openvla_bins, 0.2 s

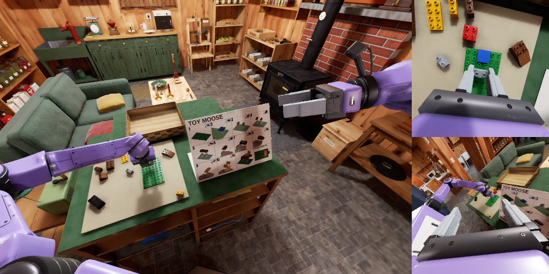R 197 -79 378, -92 10 37, 30 -42 86, 94. L -281 124 748, -12 45 88, 94 -24 25, 30. Base. Camera 1522, 0 -71 -70

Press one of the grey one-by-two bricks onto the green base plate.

128 128 128 128 128 128 255 130 131 132 127 127 127 56 128 128 128
